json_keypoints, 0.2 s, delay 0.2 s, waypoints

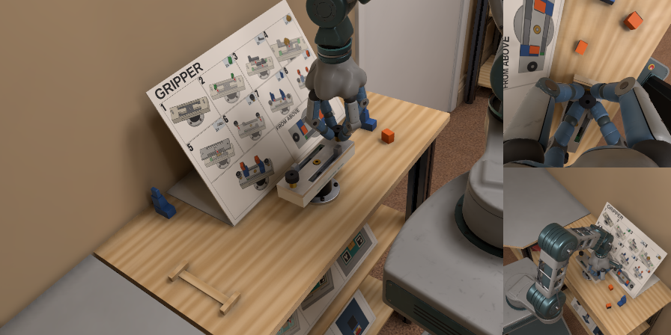R 428 -48 106, 0 0 -100, -95 30 0, 20, tips 0 -19 157, 20 0 157, 0 20 157, -19 0 157. Base. Camera -123 581 722, 62 -46 -64, -68 -72 -14
{"arm": {"points": [427.7, -47.8, 225.8, 446.6, -53.6, 105.7, 408.6, -41.6, 105.8], "thumb": [0.0, -19.2, 156.6], "index": [20.2, 0.0, 156.8], "middle": [0.0, 19.6, 156.9], "ring": [-18.8, 0.0, 156.8]}, "base": [0.0, 0.0, 0.000]}

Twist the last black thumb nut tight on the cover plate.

{"arm": {"points": [426.8, -47.2, 226.9, 430.7, -59.0, 106.9, 423.4, -35.0, 106.9], "thumb": [0.0, -10.5, 152.3], "index": [6.2, 0.0, 149.2], "middle": [0.0, 5.5, 149.6], "ring": [-5.1, 0.0, 149.4]}}
